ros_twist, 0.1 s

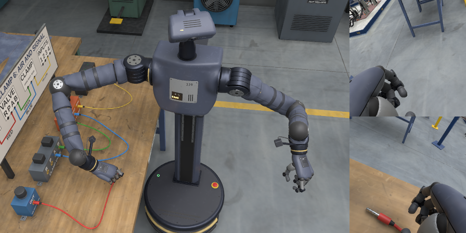R 393 -272 53, -24 -1 -97, 2 100 -2, 14, tips 17 26 106, 17 68 108, 6 44 74, -10 40 66, -21 39 60. L 402 479 218, 14 -19 -97, -82 -57 -1, 14, tips 17 -26 106, 17 -68 108, 6 -44 74, -10 -40 66, -22 -39 59. Base. Camera 1221 187 1366, -68 -14 -72, -20 98 0

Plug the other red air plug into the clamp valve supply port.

right_twist: {linear: {x: 0.000, y: 0.005, z: -0.008}, angular: {x: -0.02, y: 0.00, z: -0.06}}
right_gripper: {position: 0.014}
right_thumb: {thumb_x: 0.000, thumb_y: 0.000, thumb_z: 0.000}
right_index: {index_x: 0.000, index_y: 0.000, index_z: 0.000}
right_middle: {middle_x: 0.000, middle_y: 0.000, middle_z: 0.000}
right_ring: {ring_x: 0.000, ring_y: 0.000, ring_z: 0.000}
right_little: {little_x: 0.000, little_y: 0.000, little_z: 0.000}
left_twist: {linear: {x: 0.000, y: 0.000, z: 0.000}, angular: {x: 0.00, y: 0.00, z: 0.00}}
left_gripper: {position: 0.015}
left_thumb: {thumb_x: 0.000, thumb_y: 0.000, thumb_z: 0.000}
left_index: {index_x: 0.000, index_y: 0.000, index_z: 0.000}
left_middle: {middle_x: 0.000, middle_y: 0.000, middle_z: 0.000}
left_ring: {ring_x: 0.000, ring_y: 0.000, ring_z: 0.000}
left_little: {little_x: 0.000, little_y: 0.000, little_z: 0.000}
cmd_vel: {linear: {x: 0.000, y: 0.000}, angular: {z: 0.00}}
